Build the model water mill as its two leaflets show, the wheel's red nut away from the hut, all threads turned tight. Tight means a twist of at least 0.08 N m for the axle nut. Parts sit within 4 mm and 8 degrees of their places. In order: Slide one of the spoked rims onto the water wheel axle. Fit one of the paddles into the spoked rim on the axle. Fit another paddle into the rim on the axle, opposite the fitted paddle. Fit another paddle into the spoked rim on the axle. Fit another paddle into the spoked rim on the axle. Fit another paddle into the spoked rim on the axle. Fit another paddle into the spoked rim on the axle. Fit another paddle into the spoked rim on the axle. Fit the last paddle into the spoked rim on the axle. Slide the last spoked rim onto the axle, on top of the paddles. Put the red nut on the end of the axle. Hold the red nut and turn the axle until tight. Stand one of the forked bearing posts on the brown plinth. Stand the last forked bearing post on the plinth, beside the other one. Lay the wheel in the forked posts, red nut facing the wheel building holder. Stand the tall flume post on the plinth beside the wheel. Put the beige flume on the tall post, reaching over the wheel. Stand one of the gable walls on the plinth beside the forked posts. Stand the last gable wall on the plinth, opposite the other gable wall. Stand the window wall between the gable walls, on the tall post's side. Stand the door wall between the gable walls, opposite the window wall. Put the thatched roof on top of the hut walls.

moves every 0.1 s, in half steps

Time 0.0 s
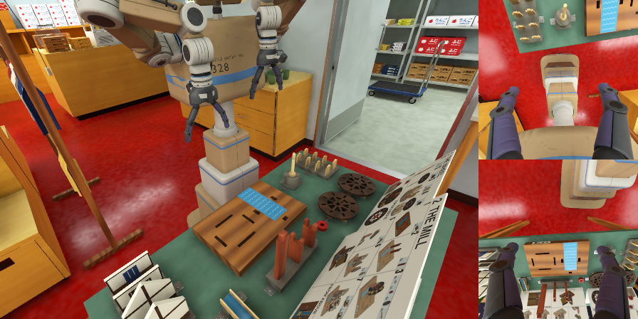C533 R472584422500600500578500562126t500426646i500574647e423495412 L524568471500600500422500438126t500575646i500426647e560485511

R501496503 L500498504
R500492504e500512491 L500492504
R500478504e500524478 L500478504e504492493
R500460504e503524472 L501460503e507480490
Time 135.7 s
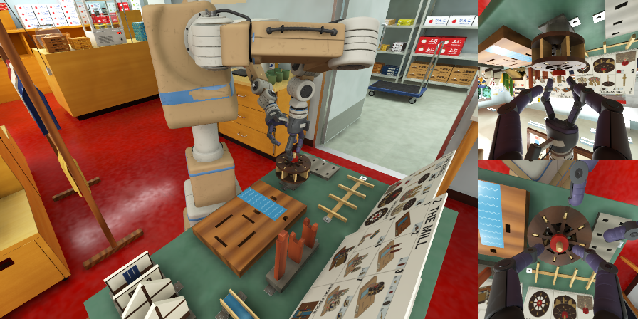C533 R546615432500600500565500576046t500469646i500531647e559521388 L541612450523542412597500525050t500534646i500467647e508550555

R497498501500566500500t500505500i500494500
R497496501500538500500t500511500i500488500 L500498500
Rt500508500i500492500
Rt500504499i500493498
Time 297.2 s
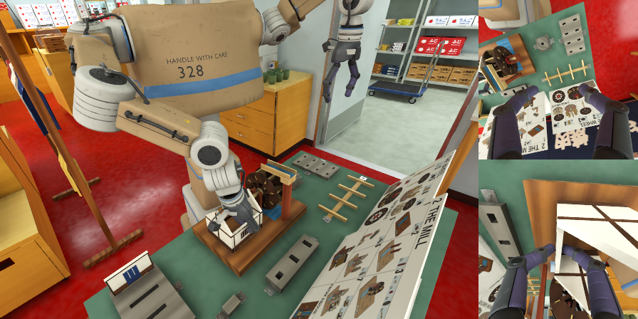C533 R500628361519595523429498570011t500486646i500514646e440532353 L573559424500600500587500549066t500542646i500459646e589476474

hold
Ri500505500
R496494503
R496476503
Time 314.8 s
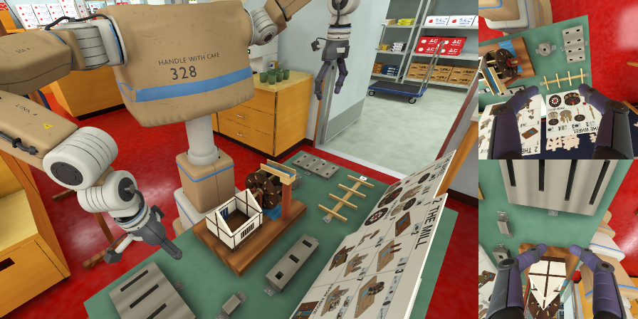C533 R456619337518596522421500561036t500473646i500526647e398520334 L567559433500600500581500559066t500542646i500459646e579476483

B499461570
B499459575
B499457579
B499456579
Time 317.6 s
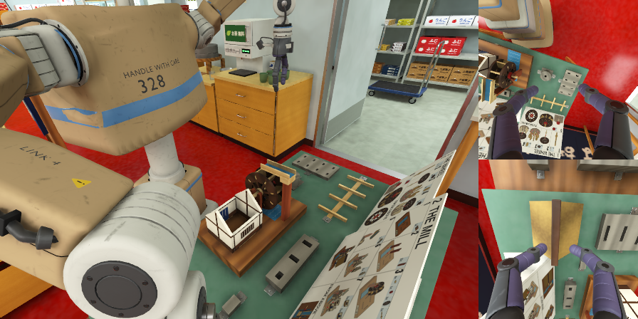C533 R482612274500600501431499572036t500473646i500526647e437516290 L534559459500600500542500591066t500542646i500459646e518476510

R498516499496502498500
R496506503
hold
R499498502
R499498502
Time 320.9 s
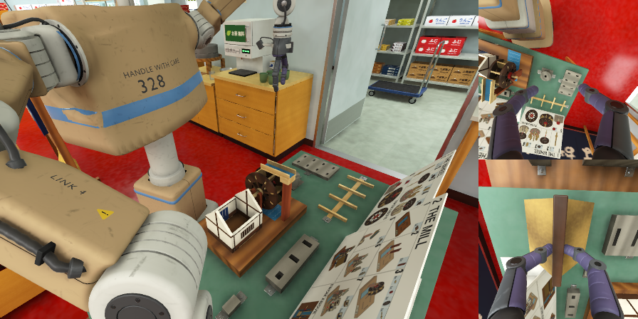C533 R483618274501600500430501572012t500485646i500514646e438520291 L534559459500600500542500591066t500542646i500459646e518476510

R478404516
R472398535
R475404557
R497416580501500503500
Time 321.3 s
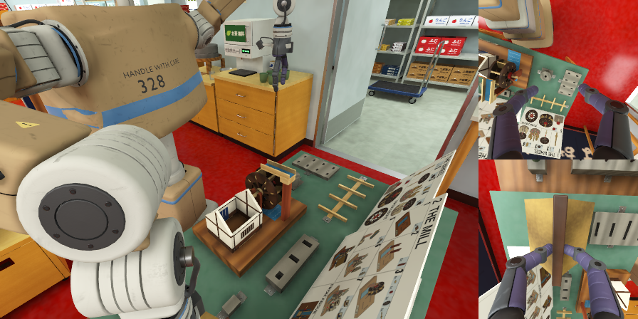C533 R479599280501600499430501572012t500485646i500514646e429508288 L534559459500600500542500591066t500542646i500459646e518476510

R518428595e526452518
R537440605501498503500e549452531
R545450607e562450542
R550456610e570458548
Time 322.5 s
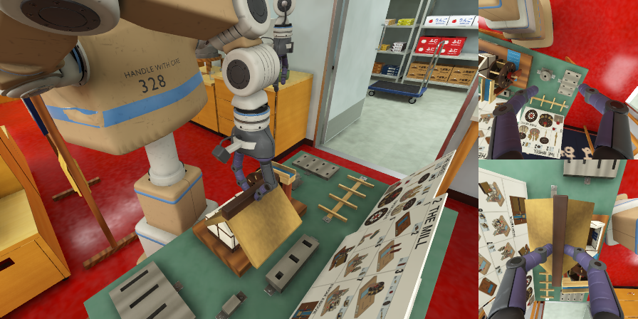C533 R505580344499600499429500571012t500485646i500514646e462491317 L534559460500600500542500591066t500542646i500459646e518476510

R500520518
R496514503
R496506498
R498498499
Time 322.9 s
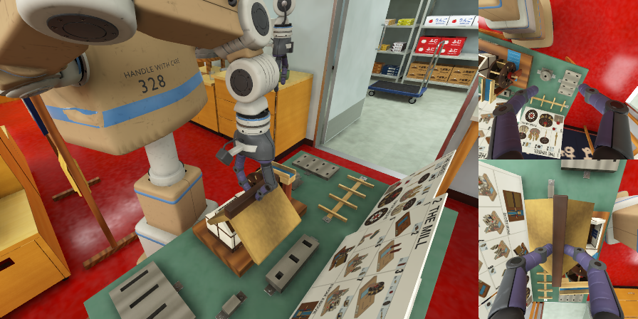C533 R505583346500600500429500570012t500485646i500514646e463494318 L534559460500600500542500591066t500542646i500459646e518476510

hold
hold
R496498498
R496498498
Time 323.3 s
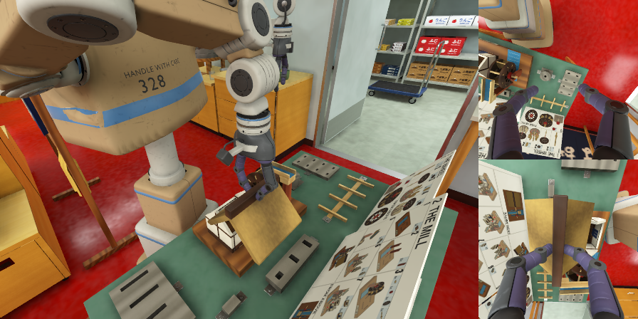C533 R505584346500600500429500570012t500485646i500514646e463494318 L534559460500600500542500591066t500542646i500459646e518476510

hold
hold
hold
hold
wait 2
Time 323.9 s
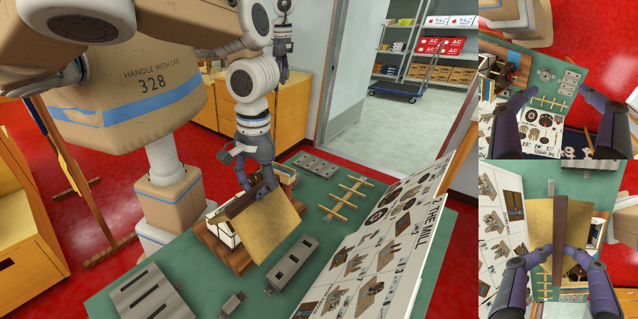C533 R505584346500600500429500570012t500485646i500514646e463494318 L534559460500600500542500591066t500542646i500459646e518476510

R495498497
hold
hold
hold
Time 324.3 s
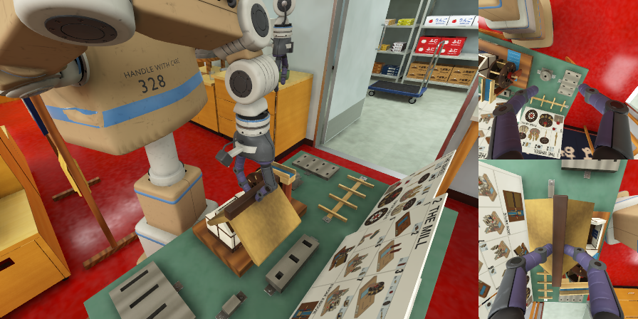C533 R505584346500600500429500570012t500485646i500514646e463494318 L534559460500600500542500591066t500542646i500459646e518476510

R486496518t500517492i500476489
R475498539
R466500552
R464502556
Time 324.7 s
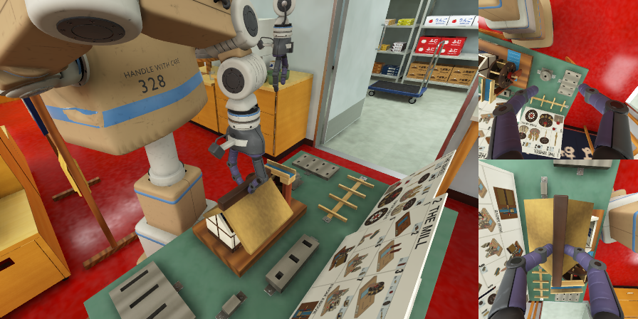C533 R500584354500600500429500571012t500486645i500514646e464494319 L534559460500600500542500591066t500542646i500459646e518476510

R463506557
R464512556500500500500e516506525
R466520552e518510525
R468526549e519520524
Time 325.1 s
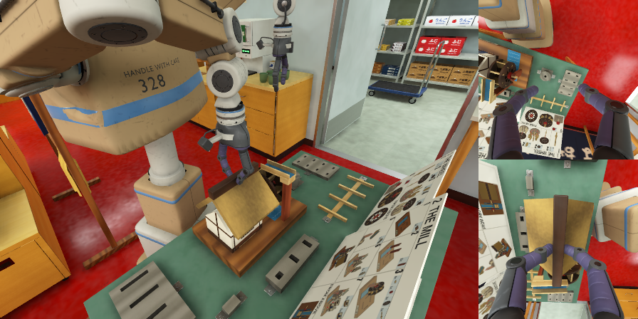C533 R494588366500600499429501571012t500486645i500514646e467495324 L534559460500600500542500591066t500542646i500459646e518476510

R473536538e518528521
R482546525501502498500e516530517
R490550511e513536509
R494546503e511536506
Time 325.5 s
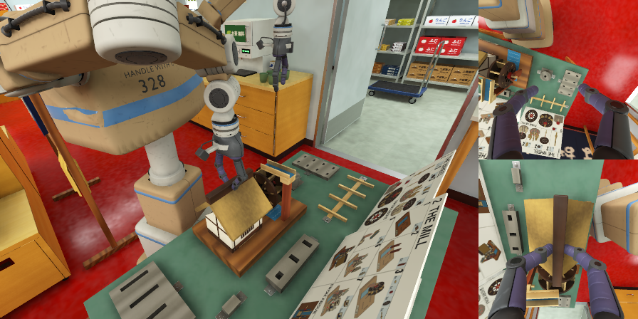C533 R491598370501600499430501571012t500486645i500514646e471502328 L534559460500600500542500591066t500542646i500459646e518476510

R496530498
R496514498
R498504499
R496504500
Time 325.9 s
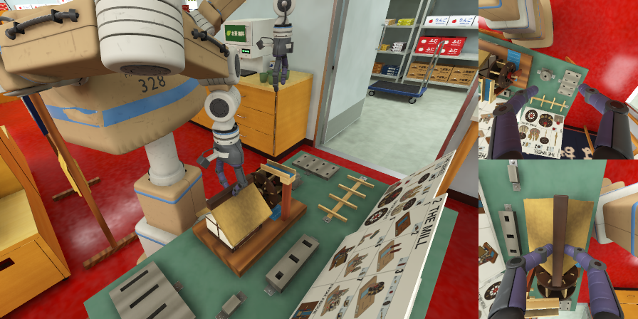C533 R491602370501600499430501571012t500486645i500514646e472505328 L534559460500600500542500591066t500542646i500459646e518476510

R496504500
R496504498
R498502499
R498500499
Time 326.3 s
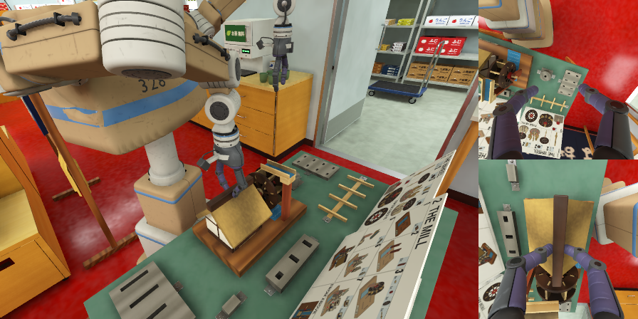C533 R491603370501600500430501571012t500486645i500514646e472506328 L534559460500600500542500591066t500542646i500459646e518476510

hold
hold
hold
R497500501 L488506476t500488500i500512500
R497504501 L478518448498502499500
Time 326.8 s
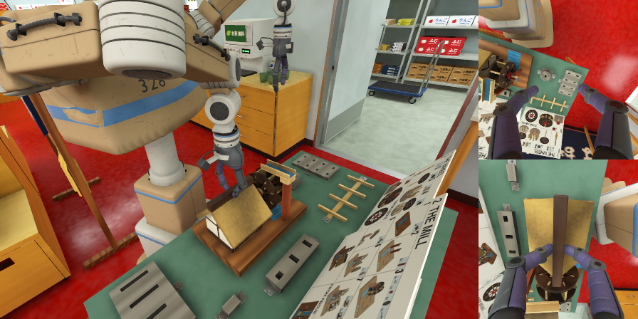C533 R491603370501600499430501571012t500486645i500514646e472507328 L534560458500600500542500591060t500539646i500462647e519476508

L470534416497506496500t500488500i500512500
R496502498t500512495i500481492 L463544395493514492500t500488500i500512500
Rt500504499i500493498 L459548385490522488500t500488500i500512500
R497496501t500499500i500501500 L455548384486526484500t500489500i500512500e519514395
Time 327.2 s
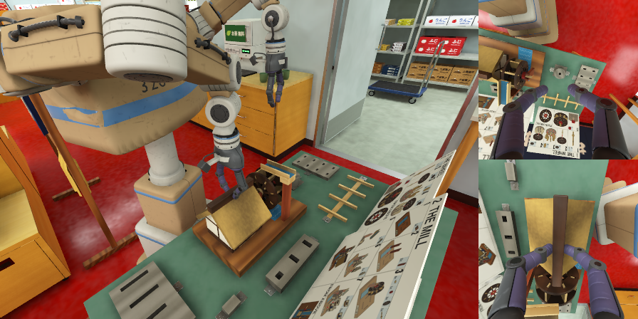C533 R491604370501600500430501571013t500485646i500514647e472507328 L527569438505600497550501587028t500522646i500477647e525477490

R497478501t500497500i500503500 L454548385484528483500t500496499i500506499e509516389
R496458500t500496500i500505500 L453548387486528484500t500497500i500504500
R494448495t500489500i500512500 L451552386488526485500t500496499i500506498
R491448486500506500500t500492500i500509500 L451556391490522485500t500490497i500513495
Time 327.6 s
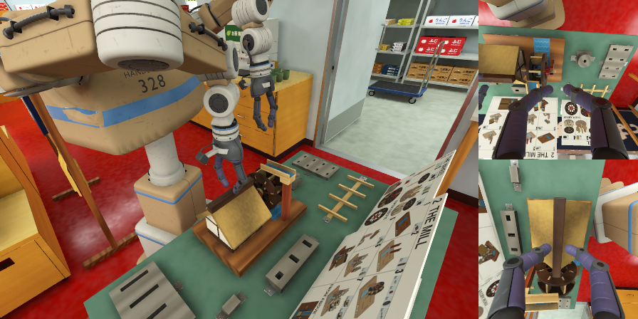C533 R491598370501600500430501571025t500479646i500521647e471503327 L518580414514598487566501575014t500515646i500485646e525482466

R485446465501526503500 L459562411492516489500t500498499i500504499
R476440442501548503500t500499500e458460442 L470564437495508493500t500503501i500496502e486550423
R469436422501570503500e441444433 L482556466e494544452
R463434411501584503500e427446428 L492542489496502498500e502534479
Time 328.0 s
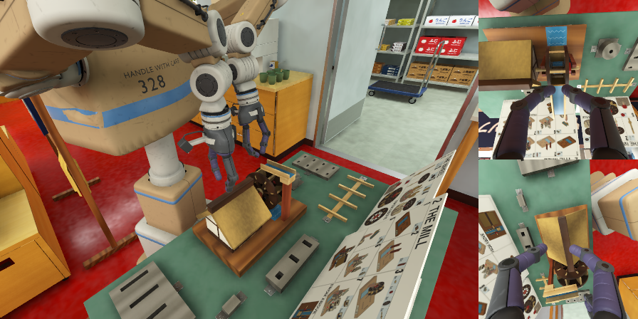C533 R487586359501600500456500590036t500474646i500526647e462493317 L512593400518597483571499571010t500514645i500487646e522492448

R460436409499588502500e421454431 L499522502
R459438406499588502500e412454440 L500508504
R458438403499582502500e405458445 L500500504
R459438406499570502500e403460456
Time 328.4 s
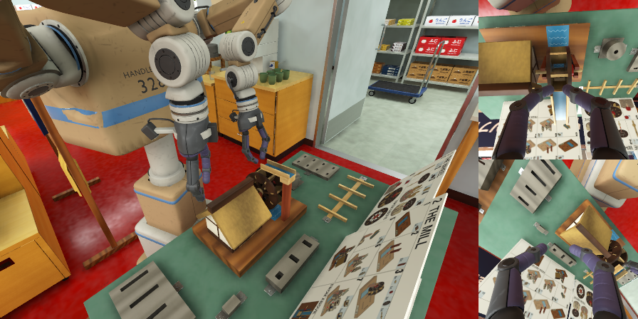C533 R479573339500600500515500599036t500474646i500526647e443484303 L512596400518597481571500570013t500515646i500486646e522494447

R459438411499550502500e406470464 L499498502
R462440417499532502500e414474475
R469448434499518502500e431474489
R480460456e456480497
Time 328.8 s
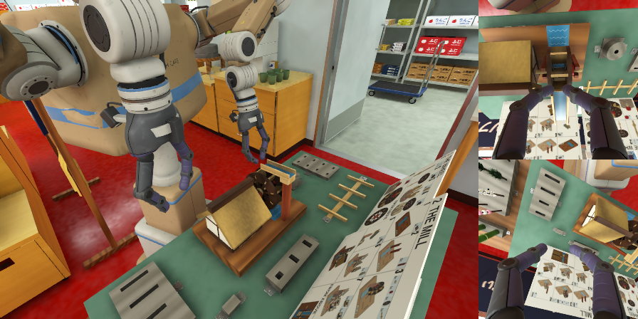C533 R471561322501600501541499591036t500474646i500526647e424478297 L512596399518597481571500570013t500515646i500485646e522494447

R490478481e482490500
R496490495
hold
hold
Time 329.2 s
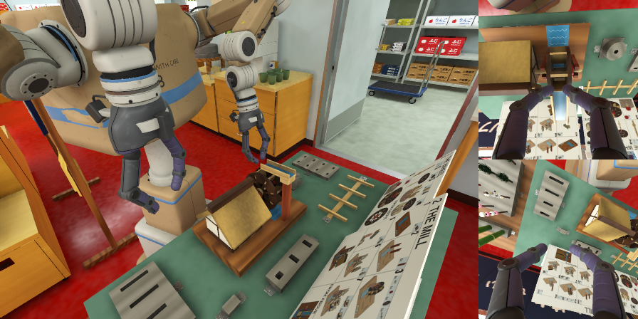C533 R470559319500600500541500591036t500474646i500526647e421476297 L512597400518597481571500570013t500515646i500485646e522494447

hold
hold
R500498504 L498498504
hold
R500496504
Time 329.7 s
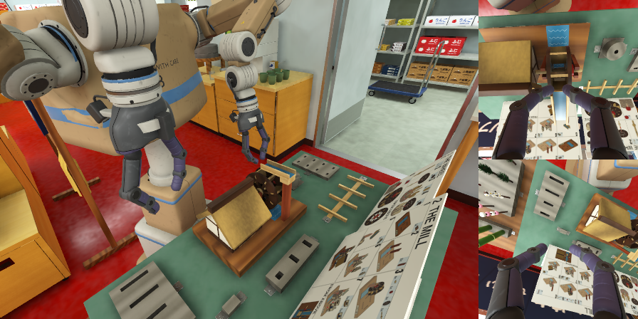C533 R470559319500600500541500591036t500474646i500526647e422476297 L512597400518597481571500570013t500515646i500485646e522494447

R500496504
hold
hold
L501510503
L504520500
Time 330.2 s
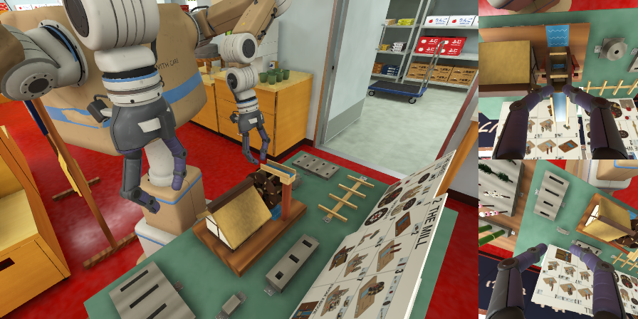C533 R470559319500600500541500591036t500474646i500526647e422476298 L512598400518597481571500570013t500515646i500485646e523495447

L507514499
L507500495500500500500
L507494495
L507492495
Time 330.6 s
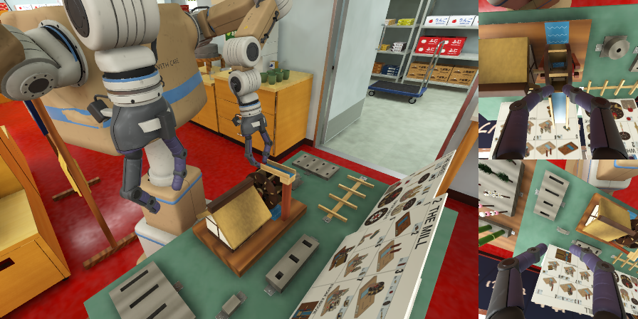C533 R470559319500600500541500591036t500474646i500526647e422476298 L514599398518597482571500570013t500515646i500485646e523497447

L507490495
L508490493
L507490495
L505492496
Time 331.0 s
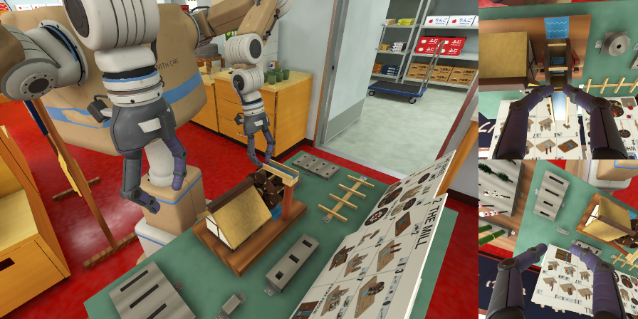C533 R470559319500600500541500591036t500474646i500526647e422476298 L515598396518597482571500570013t500515646i500485646e523496447

L503494499
L502496501
hold
hold
L497498505
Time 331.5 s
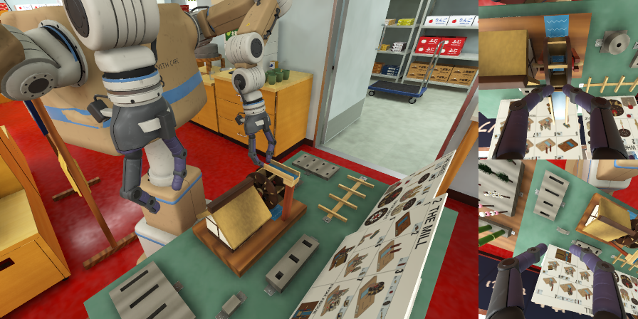C533 R470559319500600500541500591036t500474646i500526647e422476298 L516597396518597482571500570013t500515646i500485646e523496447

L495500506
L495500506
L494502508
L494502508
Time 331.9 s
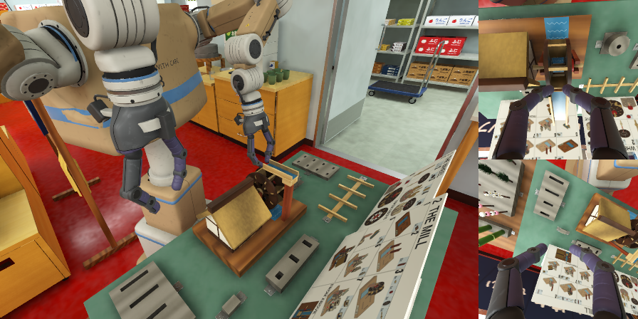C533 R470559319500600500541500591036t500474646i500526647e422476298 L515598397518597482571500570013t500515646i500485646e523496447

L495502506
L495500506
L495500506
hold
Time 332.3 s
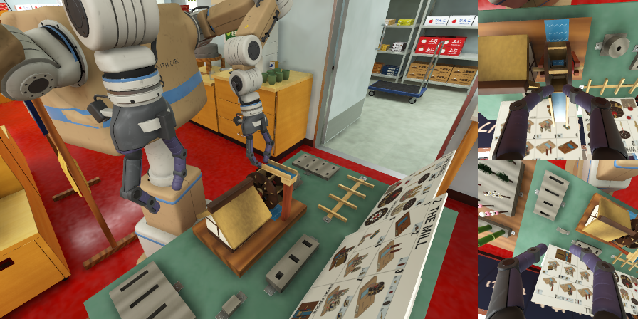C533 R470559319500600500541500591036t500474646i500526647e422476298 L514599398518597482571500570013t500515646i500485646e523497447

L498498504
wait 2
L495498506
L492496511
L493476510
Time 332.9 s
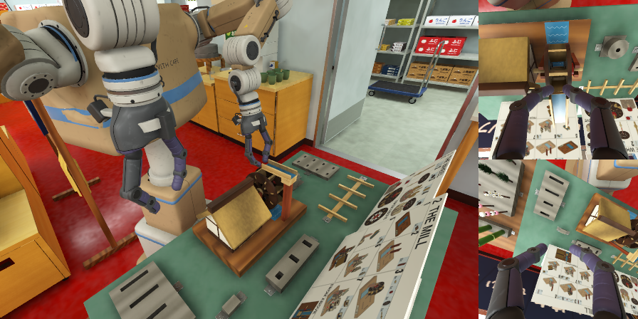C533 R470559319500600500541500591036t500474646i500526647e422476298 L513598399518597482571500570013t500515646i500485646e523497447

L496456507
L503450511502498501500
L508452523503496504500
L521448550503490506500e509458557
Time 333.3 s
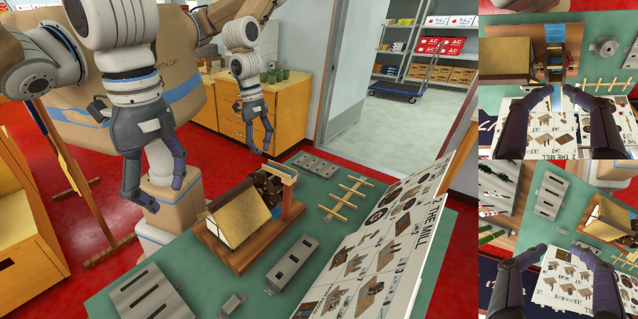C533 R470559319500600500541500591036t500474646i500526647e422476298 L515588402517597483570501572013t500515646i500485646e523490451

L531444578506484510500
L536444598510478515500
L538444608511474517500
L538448613512472515500
